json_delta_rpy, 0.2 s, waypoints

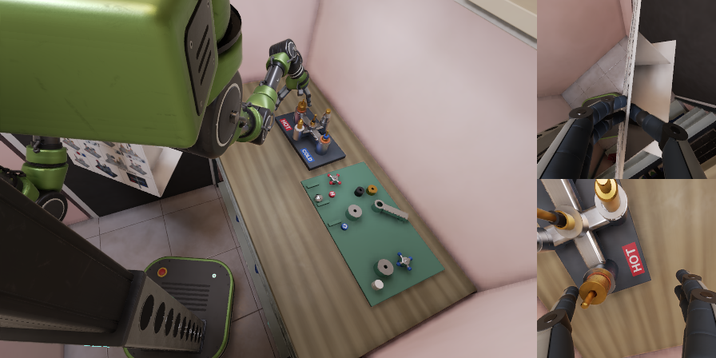R 690 -438 969, 0 1 -100, -22 97 1, 126, tips 0 -75 145, 12 74 147, -12 74 147. L 407 223 1072, -4 29 -96, 94 -32 -13, 0, tips 0 7 144, 12 -6 146, -12 -7 146. Base. Camera -175 -321 1671, 56 -4 -82, 5 -100 8

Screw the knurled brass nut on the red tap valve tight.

{"right": {"position": {"x": 0.4, "y": -0.1, "z": 0.7}, "rotation": {"roll": -0.3, "pitch": 0.0, "yaw": 0.3}, "thumb": {"thumb_x": 0.0, "thumb_y": 1.4, "thumb_z": 0.5}, "index": {"index_x": 0.0, "index_y": -0.1, "index_z": 0.1}, "middle": {"middle_x": 0.0, "middle_y": -0.1, "middle_z": -0.3}}, "left": {"position": {"x": -1.7, "y": -0.5, "z": 1.8}, "rotation": {"roll": 0.3, "pitch": -0.3, "yaw": -0.2}, "thumb": {"thumb_x": 0.0, "thumb_y": -24.6, "thumb_z": -14.5}, "index": {"index_x": 0.0, "index_y": 23.1, "index_z": -13.1}, "middle": {"middle_x": 0.0, "middle_y": 23.4, "middle_z": -13.5}}, "base": {"forward": 0.0, "left": 0.3, "turn_left": 0.0}}
